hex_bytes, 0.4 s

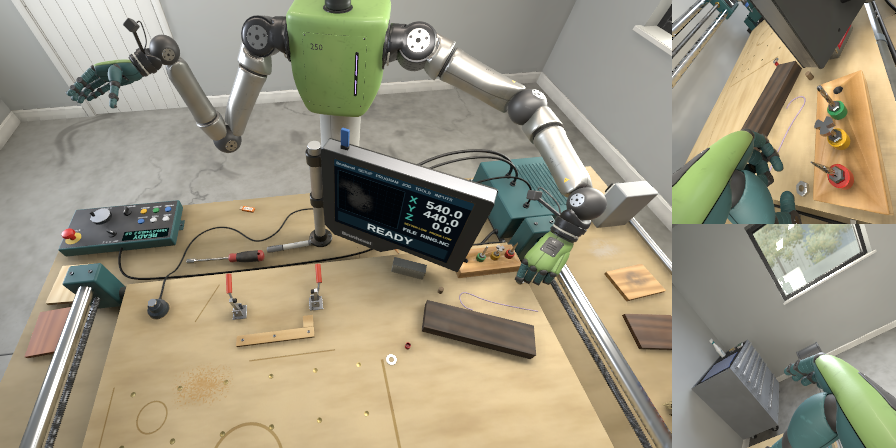R -617 486 781, -29 37 -88, -96 -8 28, 96, tips 15 -12 123, 21 106 124, 4 106 125, -13 107 122, -28 104 102. L 483 780 435, 7 100 -7, 75 -1 66, 14, tips 17 -27 106, 17 -68 108, 6 -43 74, -10 -40 66, -22 -39 60. Camera 884, -1 79 61, 100 1 0

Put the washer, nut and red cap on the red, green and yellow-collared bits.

8008008008008008000008008008008008008008008008008008008008008008008098068F3800800800DA3800800800800800800800800800800800800800800800
